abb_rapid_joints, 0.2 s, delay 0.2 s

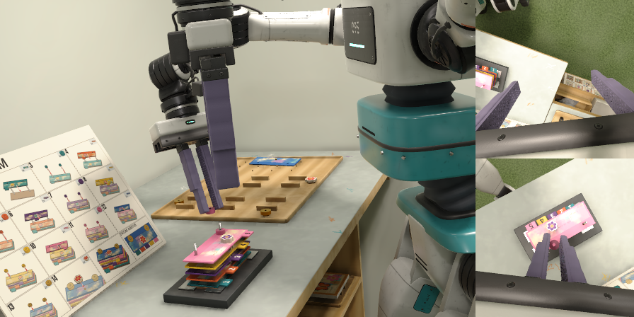R joints 98 14 -106 82 -61 64 -55, 450 46 130, -16 34 -93, 91 41 -1, 17. L joints -24 124 29 97 121 -87 22, 426 397 290, 0 0 -100, 0 100 0, 128. Torso joints 350. Base. Camera 447 1102 462, -5 -97 -23, -99 8 -11
T_ROB_R: MoveAbsJ [98.0,14.5,-105.8,82.2,-61.5,64.3,-55.0], vmax, fine, tool0;
T_ROB_R: g_MoveTo 17.1;
T_ROB_L: MoveAbsJ [-24.3,124.3,29.3,96.6,120.7,-87.2,21.8], vmax, fine, tool0;
T_ROB_L: g_MoveTo 128.0;
Set_torso [349.7];
Set_base [0.0,0.0,0.0];

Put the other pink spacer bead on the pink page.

T_ROB_R: MoveAbsJ [94.1,-0.6,-103.6,61.3,-60.5,67.8,-59.1], vmax, fine, tool0;
T_ROB_R: g_MoveTo 12.3;
T_ROB_L: MoveAbsJ [-24.3,124.3,29.4,96.6,120.7,-87.2,21.8], vmax, fine, tool0;
Set_base [-0.2,0.0,0.0];
